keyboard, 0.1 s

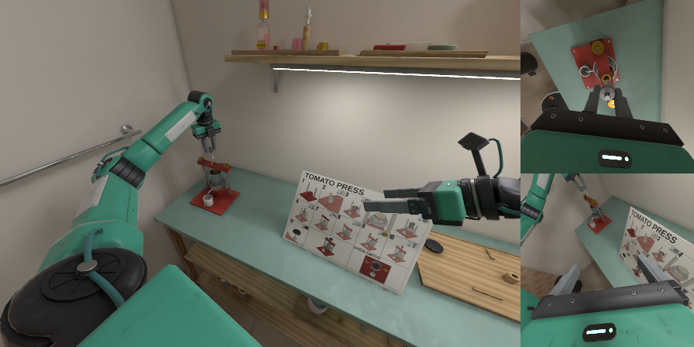R 269 272 279, -59 58 56, 78 25 57, 110. L -227 372 711, 1 100 6, 76 -4 65, 27. Base. Camera 657, 0 58 81, 100 0 0

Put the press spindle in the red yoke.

L> f3 w1 k1 x10
